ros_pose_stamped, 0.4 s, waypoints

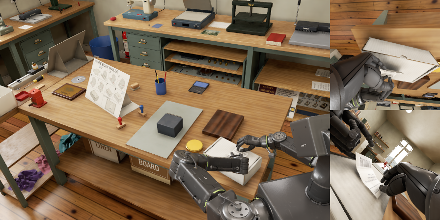R 658 -77 89, 29 50 -82, 41 71 58, 4, tips 13 33 103, 18 50 105, 4 50 105, -10 51 102, -23 52 92. L 583 -10 122, 98 -11 -16, 19 38 91, 25, tips 12 -13 104, 13 -66 106, 5 -36 62, -9 -34 55, -18 -33 50. Base. Camera -356 447 1155, 80 -12 -58, -20 -98 -7
right_pose: {position: {x: 0.6579, y: -0.0769, z: 0.0895}, orientation: {x: 0.247, y: 0.921, z: 0.292, w: 0.078}}
right_gripper: {position: 0.0044}
right_thumb: {thumb_x: 0.0128, thumb_y: 0.0329, thumb_z: 0.1031}
right_index: {index_x: 0.0175, index_y: 0.0499, index_z: 0.1050}
right_middle: {middle_x: 0.0035, middle_y: 0.0499, middle_z: 0.1049}
right_ring: {ring_x: -0.0104, ring_y: 0.0509, ring_z: 0.1018}
right_little: {little_x: -0.0230, little_y: 0.0519, little_z: 0.0920}
left_pose: {position: {x: 0.5831, y: -0.0096, z: 0.1218}, orientation: {x: 0.454, y: 0.610, z: 0.325, w: 0.562}}
left_gripper: {position: 0.0251}
left_thumb: {thumb_x: 0.0124, thumb_y: -0.0134, thumb_z: 0.1044}
left_index: {index_x: 0.0125, index_y: -0.0659, index_z: 0.1057}
left_middle: {middle_x: 0.0050, middle_y: -0.0364, middle_z: 0.0620}
left_ring: {ring_x: -0.0087, ring_y: -0.0341, ring_z: 0.0552}
left_little: {little_x: -0.0184, little_y: -0.0326, little_z: 0.0501}
base: {forward: 0.0000, left: 0.0000, turn_left: 0.000}

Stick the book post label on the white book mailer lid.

right_pose: {position: {x: 0.6580, y: -0.0762, z: 0.0868}, orientation: {x: 0.246, y: 0.921, z: 0.291, w: 0.077}}
right_gripper: {position: 0.0167}
right_thumb: {thumb_x: 0.0128, thumb_y: 0.0212, thumb_z: 0.1060}
right_index: {index_x: 0.0175, index_y: 0.0501, index_z: 0.1051}
right_middle: {middle_x: 0.0036, middle_y: 0.0499, middle_z: 0.1049}
right_ring: {ring_x: -0.0104, ring_y: 0.0515, ring_z: 0.1017}
right_little: {little_x: -0.0231, little_y: 0.0519, little_z: 0.0920}
left_pose: {position: {x: 0.5856, y: -0.0095, z: 0.1210}, orientation: {x: 0.454, y: 0.610, z: 0.325, w: 0.562}}
left_gripper: {position: 0.0253}
left_thumb: {thumb_x: 0.0121, thumb_y: -0.0135, thumb_z: 0.1046}
left_index: {index_x: 0.0126, index_y: -0.0656, index_z: 0.1057}
left_middle: {middle_x: 0.0050, middle_y: -0.0365, middle_z: 0.0618}
left_little: {little_x: -0.0181, little_y: -0.0325, little_z: 0.0502}
base: {forward: 0.0000, left: -0.0001, turn_left: 0.000}
